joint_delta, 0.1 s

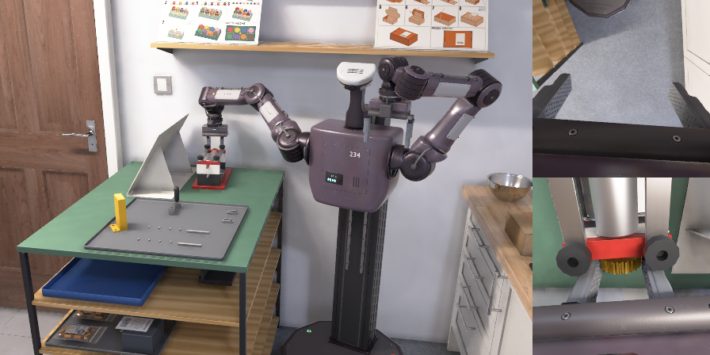R joints 49 135 -107 48 -74 53 160, -186 -733 107, 3 1 -100, 42 -91 0, 45. L joints 8 147 28 111 82 114 -63, 258 164 384, 0 0 -100, 0 100 0, 110. Torso joints 631. Base. Camera 1738 558 779, -83 -45 -33, -48 88 2

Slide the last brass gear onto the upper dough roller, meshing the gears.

R500501500501500500500507 B500500500
